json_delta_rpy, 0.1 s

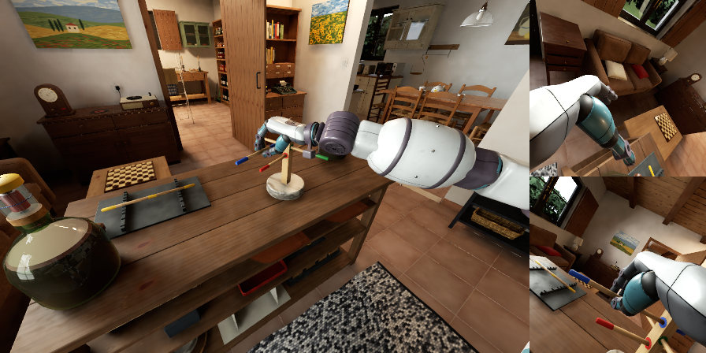R 767 -293 254, 56 26 -79, 73 29 62, 7, tips 20 44 153, 33 71 155, 9 71 154. L 649 532 358, 78 -36 -51, -23 -92 31, 119, tips 21 14 152, 30 -130 154, 6 -130 154. Base. Camera 244 -39 525, 75 -37 -55, -44 -90 0

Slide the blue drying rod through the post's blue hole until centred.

{"right": {"position": {"x": 3.8, "y": -7.4, "z": -0.2}, "grip": 0.00}}
